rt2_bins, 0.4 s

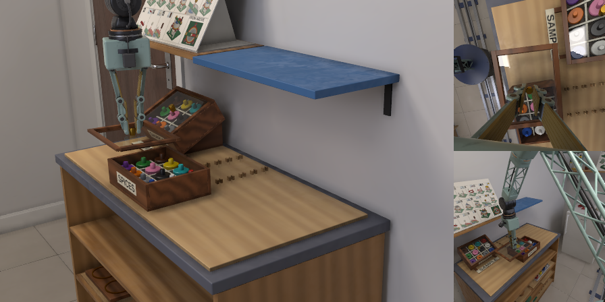R 724 -176 980, -3 -3 -100, 95 -30 -2, 18. Base. Camera 58 -1771 1480, 49 81 -33, 85 -53 -4

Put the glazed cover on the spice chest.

0 132 49 130 135 125 133 255 128 128 128
